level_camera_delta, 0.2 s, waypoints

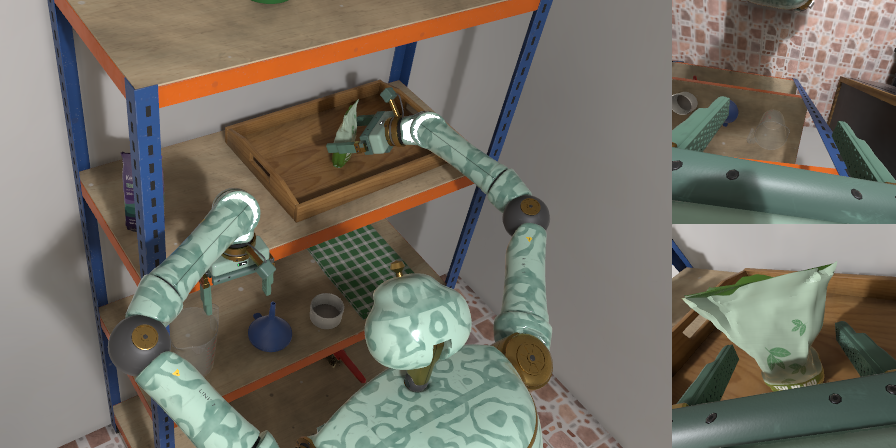R 144 1076 1411, -83 44 35, 39 1 92, 104. L -51 1138 959, 5 99 -8, -87 1 -49, 110. Camera 1157, 8 69 72, 99 -12 0

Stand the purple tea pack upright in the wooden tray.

R530490490500499500500 L490480530509524509500
